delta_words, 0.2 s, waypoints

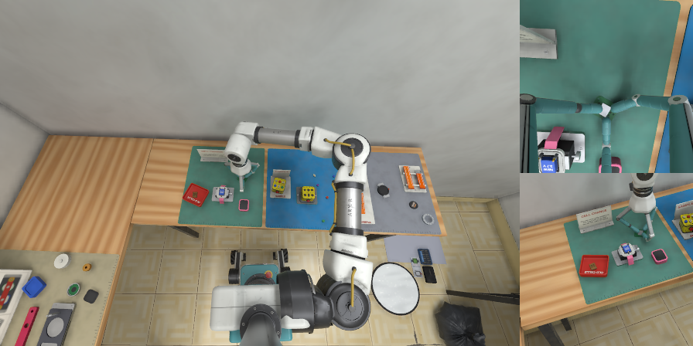R -79 931 370, 0 100 1, 87 1 -49, 16, tips 0 -14 167, 13 8 167, -13 7 167. Camera 914, 0 92 40, 100 0 0

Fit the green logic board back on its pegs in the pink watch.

R up 11 near 1 close 15t500501500i497498498m504499498
